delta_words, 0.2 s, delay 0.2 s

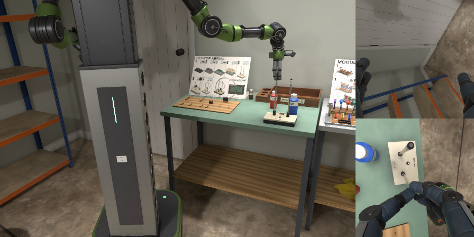R 510 381 1449, -3 96 -26, -47 -25 -85, 0, tips 0 -8 144, 12 1 144, -12 10 146. L -497 286 1617, 3 50 87, -2 87 -50, 126, tips 0 75 145, 12 -74 147, -12 -74 147. Base. Camera 1367, -2 37 93, 100 6 0

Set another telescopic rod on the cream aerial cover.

R left 1 down 2 away 2 ccw 21 open 6t500494500i500508501m500506500 L right 0 tipaway 0t500500500i500500500m500500500
